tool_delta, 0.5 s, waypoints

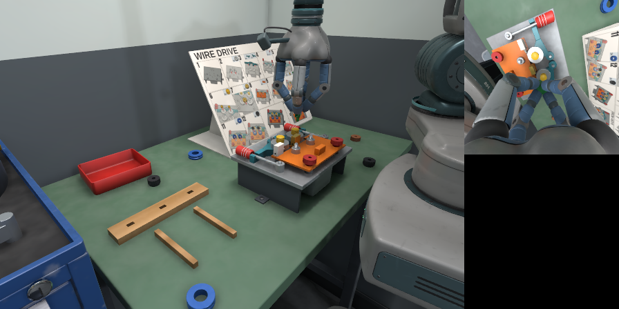R 144 189 612, 0 100 0, 32 0 95, 17, tips 0 -19 156, 12 0 157, 0 17 157, -12 0 157. Base. Camera 364, -1 45 89, 100 1 0

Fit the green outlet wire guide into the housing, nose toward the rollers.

R469528532499500550485t500508496i483500490m498486493r512500493 B500500500
